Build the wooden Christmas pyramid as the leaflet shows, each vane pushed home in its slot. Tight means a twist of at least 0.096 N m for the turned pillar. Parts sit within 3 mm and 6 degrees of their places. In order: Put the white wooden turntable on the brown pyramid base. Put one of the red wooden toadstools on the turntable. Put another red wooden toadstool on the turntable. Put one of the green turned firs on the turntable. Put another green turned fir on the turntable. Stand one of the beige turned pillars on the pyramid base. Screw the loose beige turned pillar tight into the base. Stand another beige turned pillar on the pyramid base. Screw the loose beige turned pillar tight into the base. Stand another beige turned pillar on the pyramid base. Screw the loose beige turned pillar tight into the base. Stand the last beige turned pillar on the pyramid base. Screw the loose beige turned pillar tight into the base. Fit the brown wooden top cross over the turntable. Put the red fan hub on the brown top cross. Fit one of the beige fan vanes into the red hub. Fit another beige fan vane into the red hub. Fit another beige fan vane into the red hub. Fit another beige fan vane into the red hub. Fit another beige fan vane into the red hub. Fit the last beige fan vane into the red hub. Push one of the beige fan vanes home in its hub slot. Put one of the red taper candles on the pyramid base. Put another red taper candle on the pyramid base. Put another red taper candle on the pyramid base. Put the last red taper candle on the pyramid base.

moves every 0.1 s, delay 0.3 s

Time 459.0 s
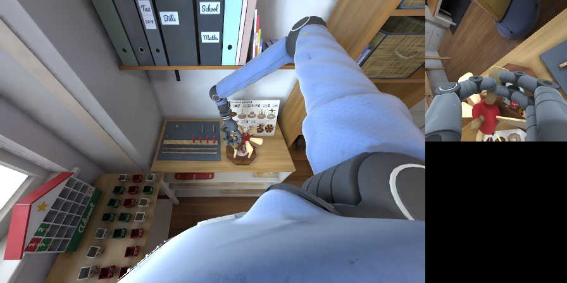C554 R539693384532582453433554550000t500489659i515513660m485506660e582545390 E477553

Rt500504497i500498498m500497498
Rt500506497i500496498m500496498
Rm500496498
Rt500501500i500500501m500499500
Rt500499501i500502501m500500501
hold
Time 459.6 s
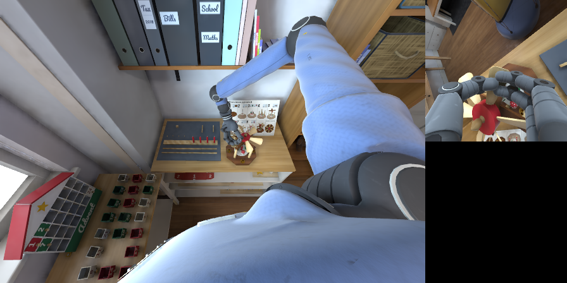C554 R539693384532582453433554550000t500493657i515507659m485505659e582545390 E477553

Ri500501500
hold
Rt500501499m500499499
hold
hold
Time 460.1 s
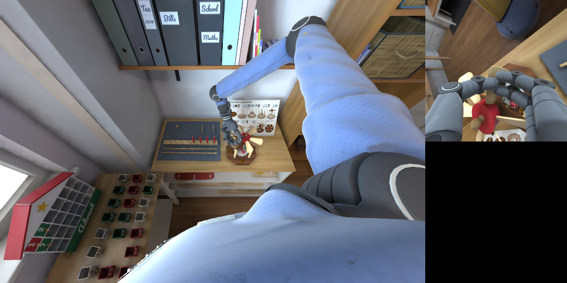C554 R539693384532582453433554550000t500492658i515509660m485506660e582545390 E477553

hold
hold
R499497499
R499496500
Rt500494501i500506501m500507501
R499498499t500482502i500518501m500514500
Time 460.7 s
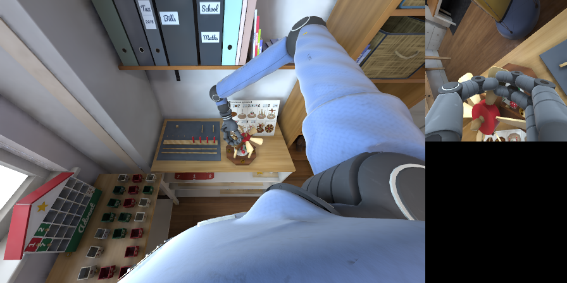C554 R539693384532582453433554550000t500492658i515509659m485506660e582545390 E477553

Rt500475502i500520500m500527500
Rt500478500i500520500m500524500
hold
Rt500494499i500507500m500507500
hold
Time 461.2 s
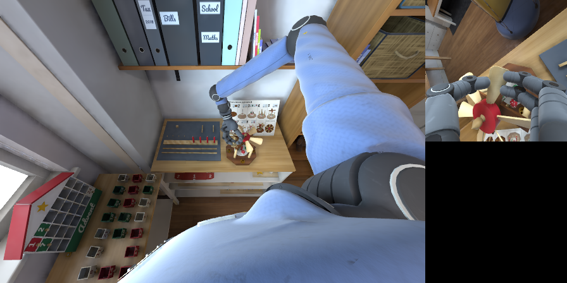C554 R539693385532582453433554550029t500473660i515525660m485523660e582545390 E477553

hold
hold
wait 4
R498500499502500497500
R496501499503499495500
R494502498504498494500
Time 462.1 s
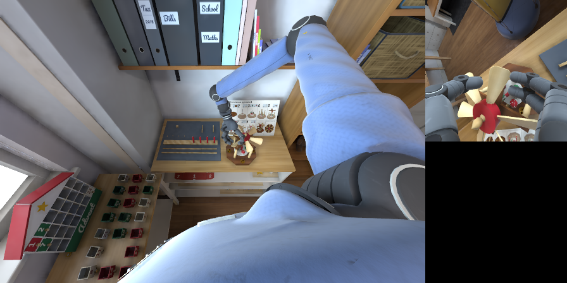C554 R539693385532582453433554550048t500464659i515534660m485535660e582545390 E477553

R495503498504499494500
R498503497503499495500
R501502497501500498500
R501501497
hold
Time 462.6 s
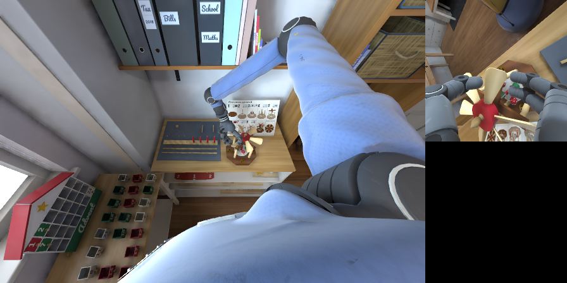C554 R538694385540582458437557552048t500464659i515534660m485535660e575546392 E477553

hold
Rt500504500i500496500m500496500
Rt500505500i500495500m500495500
Ri500495500m500495500
Rt500506500i500495500m500495500
